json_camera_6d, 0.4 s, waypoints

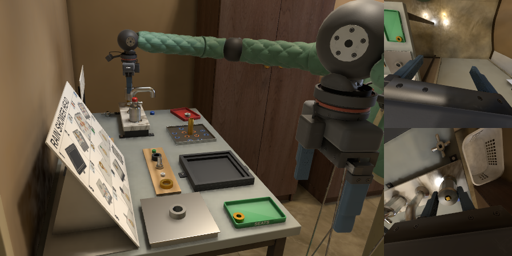R -274 -171 1345, -5 92 38, -14 -38 91, 44. L 180 93 429, -4 92 38, 9 38 -92, 110. Base. Camera 493, 5 -92 -38
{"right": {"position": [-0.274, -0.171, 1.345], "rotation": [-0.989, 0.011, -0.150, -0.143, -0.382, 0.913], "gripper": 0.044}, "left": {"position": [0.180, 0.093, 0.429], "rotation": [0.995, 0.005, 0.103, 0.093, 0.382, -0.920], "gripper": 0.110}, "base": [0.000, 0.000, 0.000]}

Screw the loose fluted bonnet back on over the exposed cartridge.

{"right": {"position": [-0.275, -0.149, 1.355], "rotation": [-0.989, 0.011, -0.150, -0.143, -0.381, 0.913], "gripper": 0.034}, "left": {"position": [0.180, 0.092, 0.429], "rotation": [0.995, 0.007, 0.103, 0.093, 0.381, -0.920], "gripper": 0.110}, "base": [0.000, 0.000, 0.000]}
